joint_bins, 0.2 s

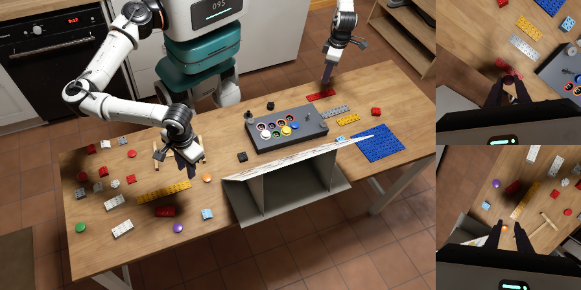R joints 71 61 -66 101 -98 99 116, 459 -341 154, 0 0 -100, -98 -19 0, 34. L joints 95 74 -106 115 -94 79 -107, 390 354 101, 1 0 -100, 53 -85 0, 31. Torso joints 388. Base. Camera 928 -543 1046, -46 31 -83, 57 82 -1

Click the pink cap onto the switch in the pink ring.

128 128 128 128 128 128 128 68 124 108 132 147 124 129 160 0 128 128 128 128
